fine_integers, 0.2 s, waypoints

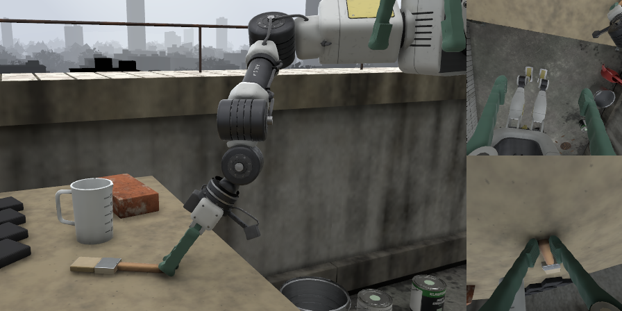R 700 -360 819, 50 -25 -83, 53 85 7, 18. L 430 -53 1248, 0 0 -100, 0 -100 0, 124. Camera 958 457 1244, -42 -88 -23, -90 43 1
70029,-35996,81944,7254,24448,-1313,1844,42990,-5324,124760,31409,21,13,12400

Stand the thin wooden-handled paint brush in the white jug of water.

70073,-36021,83044,7267,24445,-1287,0,43057,-5335,124742,31409,20,5,12400
